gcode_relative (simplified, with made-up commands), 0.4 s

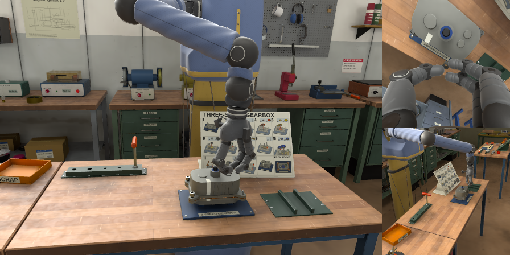R 858 -85 149, 0 0 -100, -56 83 0, 4, tips 0 -16 159, 15 13 161, -15 8 159. Base. Camera 1659 -273 552, -95 6 -31, 6 100 2

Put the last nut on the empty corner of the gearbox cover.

G91 G1 X-5.4 Y42.5 Z-53.6 A-0.2 B0.2 C0.8 S0.0
M100 (base) 0.0 -0.1 -0.1
